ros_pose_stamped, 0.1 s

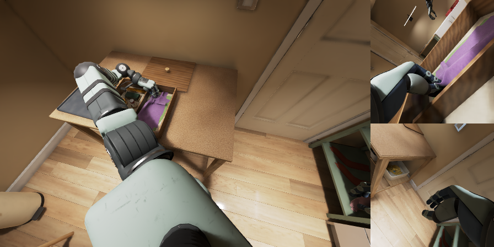R 439 -271 175, 0 0 -100, 72 70 1, 15, tips 13 26 104, 18 53 105, 3 54 105, -11 53 102. L 303 541 28, 20 -30 -93, -52 77 -36, 0, tips 12 -31 106, 21 -38 104, 4 -40 107, -8 -36 46. Base. Head 48 60. Camera 97 51 567, 33 38 -86, 75 -67 0
right_pose: {position: {x: 0.4393, y: -0.2705, z: 0.1755}, orientation: {x: 0.388, y: 0.922, z: 0.003, w: 0.000}}
right_gripper: {position: 0.0150}
right_thumb: {thumb_x: 0.0126, thumb_y: 0.0256, thumb_z: 0.1044}
right_index: {index_x: 0.0177, index_y: 0.0529, index_z: 0.1055}
right_middle: {middle_x: 0.0032, middle_y: 0.0535, middle_z: 0.1053}
right_ring: {ring_x: -0.0107, ring_y: 0.0534, ring_z: 0.1024}
left_pose: {position: {x: 0.3031, y: 0.5409, z: 0.0279}, orientation: {x: -0.286, y: 0.940, z: -0.176, w: 0.053}}
left_gripper: {position: 0.0000}
left_thumb: {thumb_x: 0.0121, thumb_y: -0.0312, thumb_z: 0.1056}
left_index: {index_x: 0.0211, index_y: -0.0382, index_z: 0.1043}
left_middle: {middle_x: 0.0037, middle_y: -0.0405, middle_z: 0.1066}
left_ring: {ring_x: -0.0083, ring_y: -0.0364, ring_z: 0.0465}
base: {forward: 0.0000, left: 0.0000, turn_left: 0.000}
head: {pan: 0.842, tilt: 1.042}

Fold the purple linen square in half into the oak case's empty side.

right_pose: {position: {x: 0.4392, y: -0.2706, z: 0.1755}, orientation: {x: 0.388, y: 0.922, z: 0.003, w: 0.001}}
right_gripper: {position: 0.0154}
right_thumb: {thumb_x: 0.0127, thumb_y: 0.0250, thumb_z: 0.1043}
right_index: {index_x: 0.0177, index_y: 0.0525, index_z: 0.1049}
right_middle: {middle_x: 0.0034, middle_y: 0.0543, middle_z: 0.1051}
right_ring: {ring_x: -0.0107, ring_y: 0.0536, ring_z: 0.1024}
left_pose: {position: {x: 0.3008, y: 0.5447, z: 0.0267}, orientation: {x: -0.287, y: 0.943, z: -0.160, w: 0.047}}
left_gripper: {position: 0.0002}
left_thumb: {thumb_x: 0.0142, thumb_y: -0.0536, thumb_z: 0.0968}
left_index: {index_x: 0.0171, index_y: -0.0311, index_z: 0.1012}
left_middle: {middle_x: 0.0043, middle_y: -0.0297, middle_z: 0.1006}
left_ring: {ring_x: -0.0083, ring_y: -0.0364, ring_z: 0.0464}
